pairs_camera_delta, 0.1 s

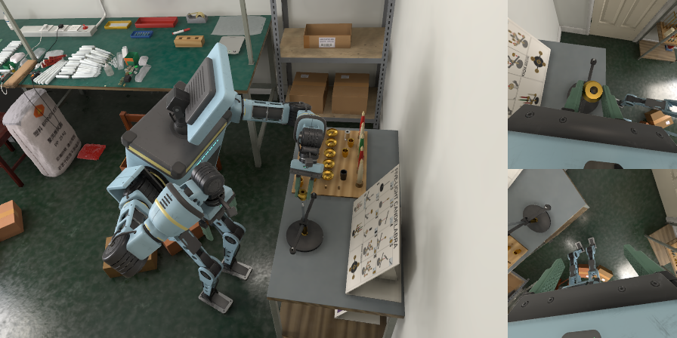R -99 164 1272, 12 67 74, -57 65 -49, 110. L 176 94 1489, -13 97 18, -94 -18 30, 33. Base. Camera 1445, -12 -67 -73

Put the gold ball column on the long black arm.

R: position x=+0 y=+0 z=+0 rotation rx=-0.1 ry=+0.0 rz=+0.1 | L: position x=-1 y=+8 z=+0 rotation rx=-0.3 ry=+0.0 rz=+0.0 grip=-9 | base forward=+0 left=+0 turn_left=+0.0
